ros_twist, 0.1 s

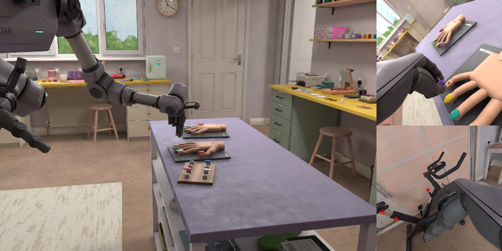R 390 -374 295, 78 -10 -62, -17 -98 -5, 96, tips 15 -12 123, 26 105 124, 5 106 125, -16 106 122, -40 102 103. L 330 589 82, -5 -1 -100, 34 -94 -1, 11, tips 15 -34 124, 22 -61 125, 5 -60 125, -12 -43 55, -28 -40 51. Base. Camera 843 -793 489, -31 92 -24, 95 32 0

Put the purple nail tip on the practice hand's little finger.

right_twist: {linear: {x: 0.000, y: 0.000, z: 0.000}, angular: {x: 0.00, y: 0.00, z: 0.00}}
right_gripper: {position: 0.096}
right_thumb: {thumb_x: 0.000, thumb_y: 0.000, thumb_z: 0.000}
right_index: {index_x: 0.000, index_y: 0.000, index_z: 0.000}
right_middle: {middle_x: 0.000, middle_y: 0.000, middle_z: 0.000}
right_ring: {ring_x: 0.000, ring_y: 0.000, ring_z: 0.000}
right_little: {little_x: 0.000, little_y: 0.000, little_z: 0.000}
left_twist: {linear: {x: -0.020, y: 0.016, z: -0.019}, angular: {x: 0.09, y: -0.02, z: 0.37}}
left_gripper: {position: 0.000}
left_thumb: {thumb_x: 0.000, thumb_y: 0.000, thumb_z: 0.000}
left_index: {index_x: 0.000, index_y: 0.000, index_z: 0.000}
left_middle: {middle_x: 0.000, middle_y: 0.000, middle_z: 0.000}
left_ring: {ring_x: 0.000, ring_y: 0.000, ring_z: 0.000}
left_little: {little_x: 0.000, little_y: 0.000, little_z: 0.000}
cmd_vel: {linear: {x: 0.000, y: 0.000}, angular: {z: 0.00}}
